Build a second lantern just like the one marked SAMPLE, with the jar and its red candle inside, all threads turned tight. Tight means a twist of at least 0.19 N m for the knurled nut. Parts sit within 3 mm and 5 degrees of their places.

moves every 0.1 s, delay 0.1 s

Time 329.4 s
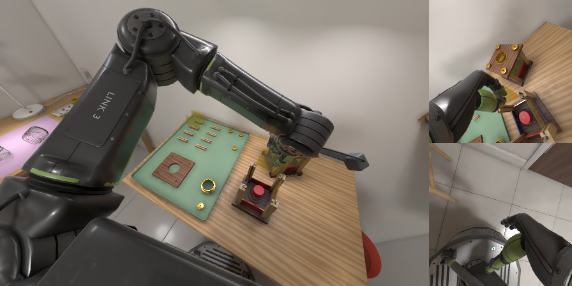C548 R571745184464576554550565443096t515488623i521606624m504606625r487607622l472604602e561619169 L554594311490600499452494413000t515458624i523445625m507445625r490457556l478458551e479520318 E519548

L501500504
hold
L497500498
L496500495
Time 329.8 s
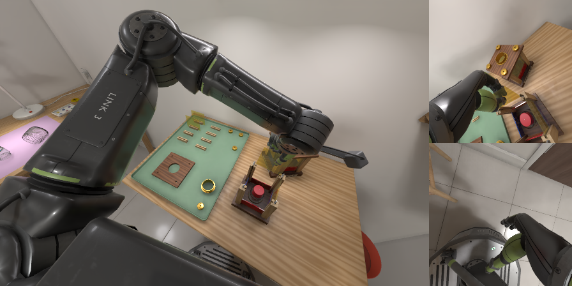C548 R571745184464576554550565443096t515488623i521606624m504606625r487607622l472604602e561619169 L555594312490600498452494413000t515458624i523445625m507445625r490457556l478458551e479520318 E519548

hold
hold
L501500503
L502500506
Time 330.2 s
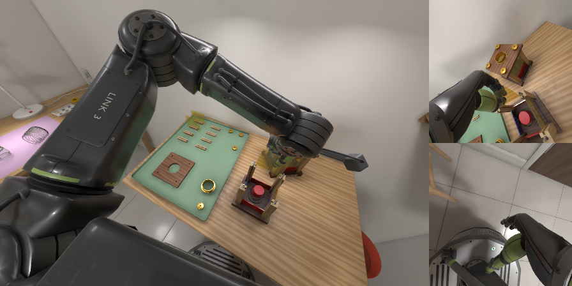C548 R571745184464576554550565443096t515488623i521606624m504606625r487607622l472604602e561619169 L554594311490600499452494413000t515458624i523445625m507445625r490457556l478458551e479520318 E519548

hold
L499500501
L497500498
L496500495e501495497
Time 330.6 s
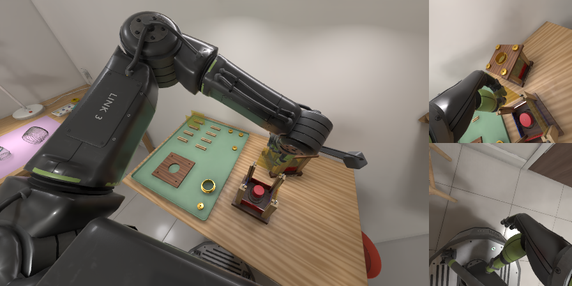C548 R571745184464576554550565443096t515488623i521606624m504606625r487607622l472604602e561619169 L555595312490600498452494413000t515458624i523445625m507445625r490457556l478458551e479521318 E519548

L497500496e502495497
Le502499499
L501500503
L502500506
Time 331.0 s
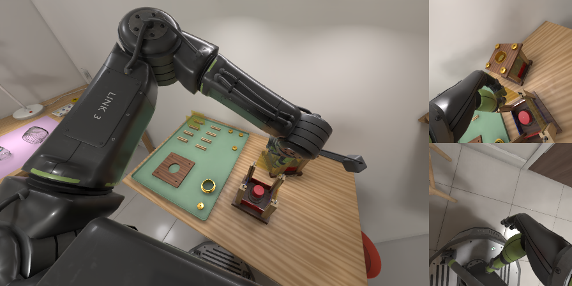C548 R571746184464576554550565443096t515488623i521606624m504606625r487607622l472604602e561619170 L554595311490600499452494413000t515458624i523445625m507445625r490457556l478458551e480520318 E519548

L501500505
hold
L498499497
L496499494
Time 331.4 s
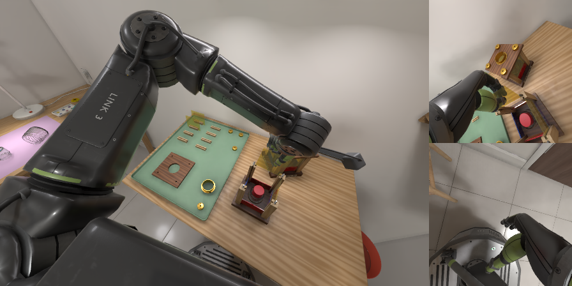C548 R571746184464576554550565443096t515488623i521606624m504606625r487607622l472604602e561619170 L555596312490600498452494413000t515458624i523445625m507445625r490457556l478458551e480521318 E519548

L498500497
L501500501501499500500
L501500500501497500500
L500500499501496499500
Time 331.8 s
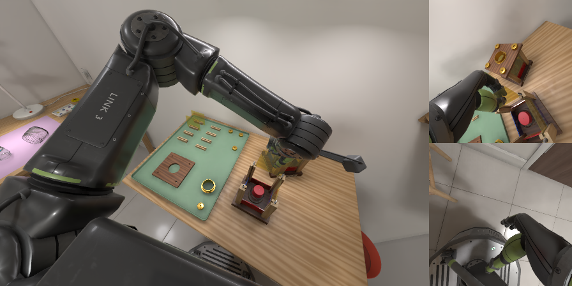C548 R571746184464576554550565443096t515488623i521606624m504606625r487607622l472604602e561619170 L555596311490600499452494412000t515458624i523445625m507445625r490457556l478458551e480520318 E519548

hold
Lm498508496
L500499501500504499500
L500499502499507499500
